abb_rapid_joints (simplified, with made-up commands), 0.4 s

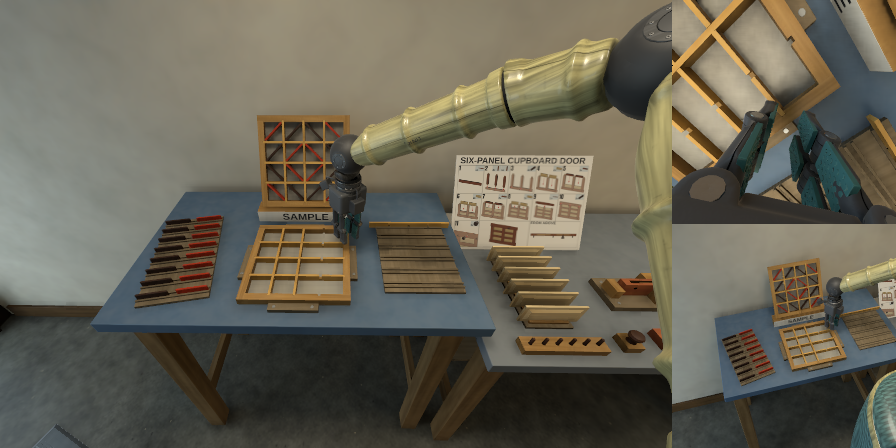R joints 122 11 49 94 124 58 20, 774 68 67, -1 1 -100, 67 -74 -1, 26. Torso joints 593. Base. Camera 173 11 604, 76 11 -64, 14 -99 0
MoveAbsJ [122.1,10.7,49.1,94.2,123.6,57.8,20.4], v10, fine, tool0;
g_MoveTo 25.9;
Set_torso [593.2];
Set_base [0.0,0.0,0.0];

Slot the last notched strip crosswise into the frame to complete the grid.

MoveAbsJ [120.0,16.1,49.9,92.2,120.6,60.8,-1.0], v200, fine, tool0;
Set_torso [591.9];
Set_base [-0.1,0.2,0.0];
